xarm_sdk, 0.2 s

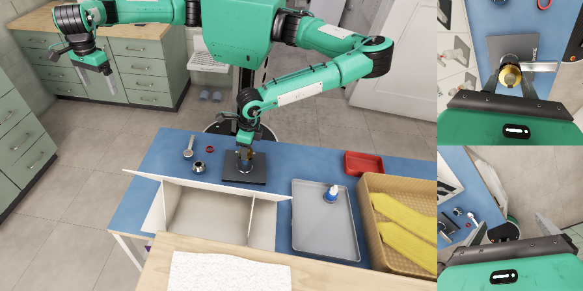R 699 -240 302, 0 0 -100, 0 -100 0, 110. L 594 252 110, -1 1 -100, -99 -10 1, 47. Camera 1162 432 759, -61 -31 -72, -44 90 -1
right.set_servo_cartesian([699.1, -239.6, 301.5, 179.9, 0.1, 0.0])
right.set_gripper_position(850)
left.set_servo_cartesian([593.6, 251.7, 109.6, 179.7, 0.6, -84.1])
left.set_gripper_position(367)

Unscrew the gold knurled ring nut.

right.set_servo_cartesian([699.3, -239.8, 301.2, 179.9, 0.1, 0.0])
left.set_servo_cartesian([594.4, 251.0, 109.5, 180.3, 0.6, -57.1])
left.set_gripper_position(253)
